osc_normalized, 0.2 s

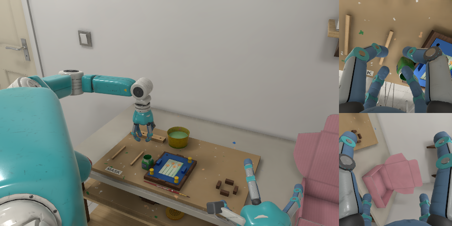R 438 -284 361, 59 78 -22, 78 -48 40, 126, tips 0 -73 123, 72 0 123, 0 72 123, -72 0 123. L 428 363 115, 0 0 -100, 96 27 0, 33, tips 0 23 123, 23 0 123, 0 -23 123, -23 0 123. Base. Camera 104 -590 771, 37 80 -48, 91 -41 1

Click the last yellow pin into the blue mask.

[0.000, 0.000, 0.000, 0.000, 0.000, 0.000, -1.00, 0.000, 0.000, 0.000, 0.000, 0.000, 0.000, 0.000, 0.000, 0.000, 0.000, 0.000, 0.000, 0.033, 0.282, -0.001, 0.008, -0.008, -0.144, 0.48, 0.000, 0.000, 0.000, 0.000, 0.000, 0.000, 0.000, 0.000, 0.000, 0.000, 0.000, 0.000, 0.000, 0.000, 0.000]
